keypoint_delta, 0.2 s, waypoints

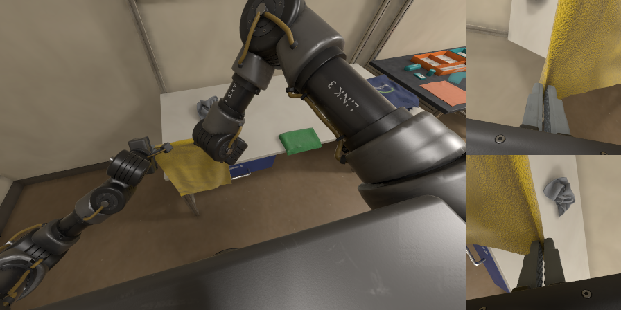R -47 487 439, -19 61 76, -15 -79 60, 5. L -296 486 376, -19 61 77, 16 79 -59, 5. Base. Head -14 54. Camera 1603, 0 81 58, 100 0 0

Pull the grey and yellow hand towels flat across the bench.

R508546513503513485500509493 L509546510501514487499509495 B500500500
